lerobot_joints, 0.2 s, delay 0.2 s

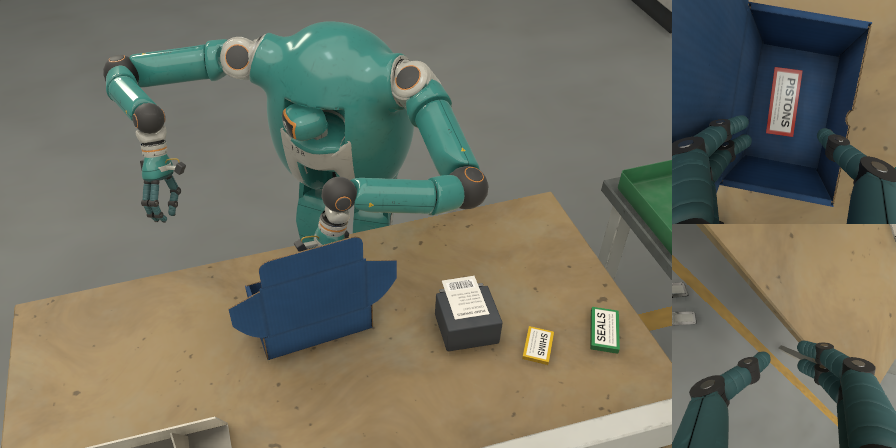R joints 50 82 -30 125 79 -74 57, 455 -269 976, 38 20 -90, 93 -8 37, 29, tips 0 -24 145, 12 22 146, -12 22 147. L joints 72 55 -43 101 75 -91 103, 532 175 965, 22 -15 -96, -67 -74 -4, 74, tips 0 46 146, 12 -46 146, -12 -44 146. Torso joints 468. Base. Camera 1503 669 2180, -66 -30 -69, -37 93 -5
{"right_j1.pos": 50.4, "right_j2.pos": 81.8, "right_j3.pos": -29.8, "right_j4.pos": 125.0, "right_j5.pos": 79.2, "right_j6.pos": -74.5, "right_j7.pos": 56.8, "right_grip.pos": 23, "right_thumb_x.pos": 0.0, "right_thumb_y.pos": -23.7, "right_thumb_z.pos": 145.3, "right_index_x.pos": 11.5, "right_index_y.pos": 22.4, "right_index_z.pos": 146.4, "right_middle_x.pos": -11.5, "right_middle_y.pos": 22.4, "right_middle_z.pos": 146.7, "left_j1.pos": 71.8, "left_j2.pos": 55.3, "left_j3.pos": -43.1, "left_j4.pos": 101.0, "left_j5.pos": 74.9, "left_j6.pos": -91.2, "left_j7.pos": 102.5, "left_grip.pos": 59, "left_thumb_x.pos": 0.0, "left_thumb_y.pos": 45.8, "left_thumb_z.pos": 145.6, "left_index_x.pos": 11.5, "left_index_y.pos": -46.4, "left_index_z.pos": 146.2, "left_middle_x.pos": -11.5, "left_middle_y.pos": -44.1, "left_middle_z.pos": 146.3, "t1.pos": 468.0, "forward.pos": 0.0, "left.pos": 0.0, "turn_left.pos": 0.0}

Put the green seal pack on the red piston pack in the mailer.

{"right_j1.pos": 50.6, "right_j2.pos": 82.1, "right_j3.pos": -29.6, "right_j4.pos": 125.2, "right_j5.pos": 79.4, "right_j6.pos": -74.5, "right_j7.pos": 56.9, "right_grip.pos": 23, "right_thumb_x.pos": 0.0, "right_thumb_y.pos": -24.0, "right_thumb_z.pos": 145.4, "right_index_x.pos": 11.5, "right_index_y.pos": 22.3, "right_index_z.pos": 146.1, "right_middle_x.pos": -11.5, "right_middle_y.pos": 22.9, "right_middle_z.pos": 146.4, "left_j1.pos": 58.9, "left_j2.pos": 76.3, "left_j3.pos": -33.5, "left_j4.pos": 124.2, "left_j5.pos": 77.3, "left_j6.pos": -87.3, "left_j7.pos": 113.9, "left_grip.pos": 58, "left_thumb_x.pos": 0.0, "left_thumb_y.pos": 46.3, "left_thumb_z.pos": 145.5, "left_index_x.pos": 11.5, "left_index_y.pos": -45.2, "left_index_z.pos": 146.1, "left_middle_x.pos": -11.5, "left_middle_y.pos": -44.6, "left_middle_z.pos": 146.3, "t1.pos": 467.1, "forward.pos": -0.1, "left.pos": 0.0, "turn_left.pos": 0.0}
